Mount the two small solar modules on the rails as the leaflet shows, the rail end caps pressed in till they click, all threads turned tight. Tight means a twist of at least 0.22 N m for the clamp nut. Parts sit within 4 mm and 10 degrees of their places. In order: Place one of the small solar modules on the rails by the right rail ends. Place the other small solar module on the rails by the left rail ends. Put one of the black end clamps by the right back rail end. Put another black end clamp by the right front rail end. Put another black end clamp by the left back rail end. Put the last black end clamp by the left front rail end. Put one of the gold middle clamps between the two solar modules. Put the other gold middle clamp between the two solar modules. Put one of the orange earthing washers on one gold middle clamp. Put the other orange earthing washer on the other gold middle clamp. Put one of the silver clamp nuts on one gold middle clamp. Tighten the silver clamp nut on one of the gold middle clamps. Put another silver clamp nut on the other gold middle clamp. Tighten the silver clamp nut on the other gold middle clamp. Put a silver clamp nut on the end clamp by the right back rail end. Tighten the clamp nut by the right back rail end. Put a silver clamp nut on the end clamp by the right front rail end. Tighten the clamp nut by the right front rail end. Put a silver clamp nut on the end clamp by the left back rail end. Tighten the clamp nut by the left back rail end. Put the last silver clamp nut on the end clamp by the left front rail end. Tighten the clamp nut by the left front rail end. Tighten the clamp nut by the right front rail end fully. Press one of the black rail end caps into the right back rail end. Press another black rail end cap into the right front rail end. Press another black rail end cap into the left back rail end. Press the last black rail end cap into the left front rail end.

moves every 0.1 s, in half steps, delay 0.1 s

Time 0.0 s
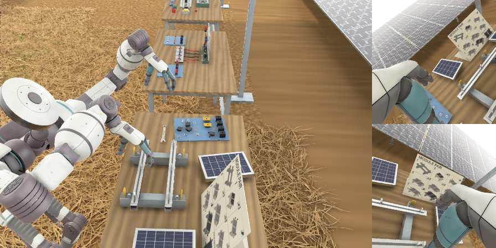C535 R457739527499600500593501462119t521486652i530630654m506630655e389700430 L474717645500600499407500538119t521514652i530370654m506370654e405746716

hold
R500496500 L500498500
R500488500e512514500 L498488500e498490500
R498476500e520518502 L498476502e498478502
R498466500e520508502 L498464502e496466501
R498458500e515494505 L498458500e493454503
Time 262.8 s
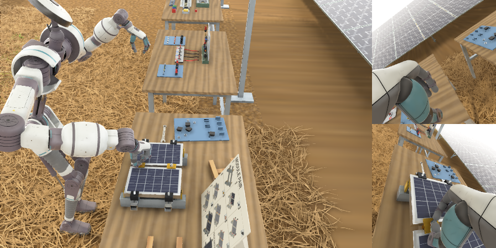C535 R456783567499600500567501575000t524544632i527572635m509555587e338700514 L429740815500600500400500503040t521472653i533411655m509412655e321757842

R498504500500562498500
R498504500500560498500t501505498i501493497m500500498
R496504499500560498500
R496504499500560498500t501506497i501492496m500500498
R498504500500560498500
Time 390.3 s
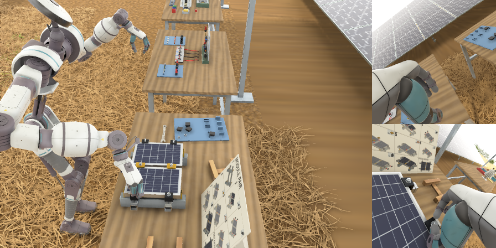C535 R454784519498600499568501426007t524539633i527577636m509555583e328698513 L429740815500600500400500503040t521472653i533411655m509412655e321758842

R500500498503416496500m500500509e445484500
R500500498503428496500
R500500498502438498500m500500503
R502498498502442498500m500500502
R502502500502442498500
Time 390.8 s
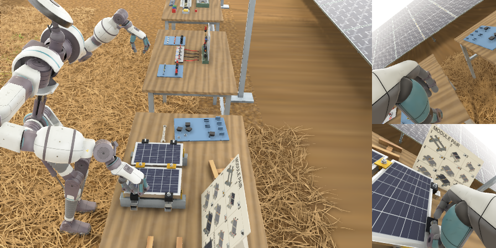C535 R454784519499600499597501477005t524540633i526577635m509554591e320695513 L429740815500600500400500503040t521472653i533411655m509412655e321758842

R502500498502444498500
R502498498502446500500
R502500500502446500500
R504500501502442500500
R504500501502438500500
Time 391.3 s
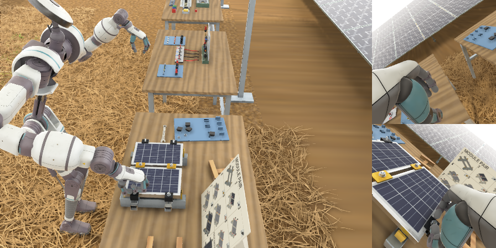C535 R454784519500600499596501526005t524540633i526577635m509554592e321696513 L429740815500600500400500503040t521472653i533411655m509412655e321758842

R504500501502434500500
R502500502502428500500
R502500502500418502500e575520503
R502500502500408502500
R502500502500398502500e609518514
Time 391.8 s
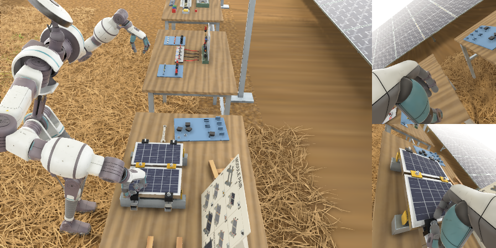C535 R455783519501600499560500580005t524540633i526577635m509554593e334700513 L429739815500600500400500503040t521472653i533411655m509412655e321758842

R500506502499392504500
R502500502497386504500
R499504504497394504500t500502500i500498500
R500504502497422504500t500504500i500495500
R498500500497454506500t500504500
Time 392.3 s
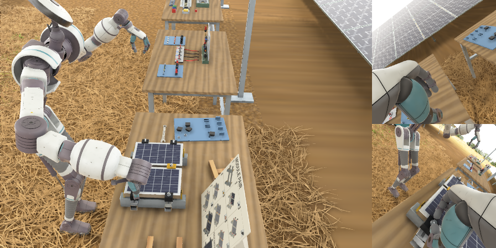C535 R455784520502600501472500596004t524541633i526576635m509554593e360705518 L430740815500600500400500503040t521472653i533411655m509412655e321757842

R498500498497492506500t500499500i500495500
R500502500499528504500i500499500e485492495
R498502498500568502500t501502499i501497499m500500499
R499502496500594500500m500500497
R497500495500608500500t501504499
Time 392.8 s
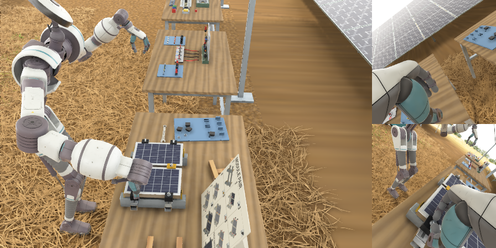C535 R455784520499600500491500600000t524542633i527571635m509554592e361705518 L430740815500600500400500503040t521472653i533411655m509412655e321758842

R497500495500610498500i500497499m500500497
R496500497500606498500
R496502497501600496500
R496502499501588496500t501503499m500500499
R496502499501576496500
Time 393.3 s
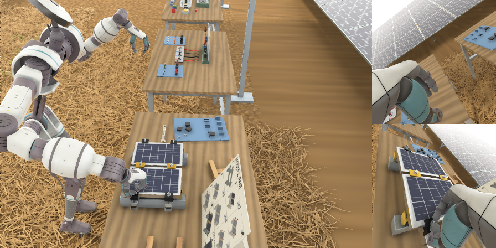C535 R455784519498600499574502567000t524543633i527571635m509554588e335700513 L429740815500600500400500503040t521472653i533411655m509412655e321758842

R496502499500568498500
R498502500500562498500
R498504500500558498500t501505499i501495498m500500498
R498502502500556498500
R498504502498556498500e478498500
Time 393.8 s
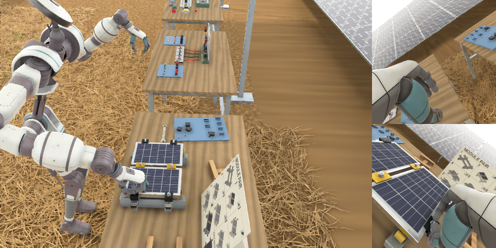C535 R454784519499600501599501511000t524543633i527572636m509554586e321695513 L429740815500600500400500503040t521472653i533411655m509412655e321758842

R498504502498556498500t501506498i501494496m500500499
R498504502500558500500
R500504502500558500500i502493496m500500498
R500504502498560500500
R500502502498568500500t502507498i502491496
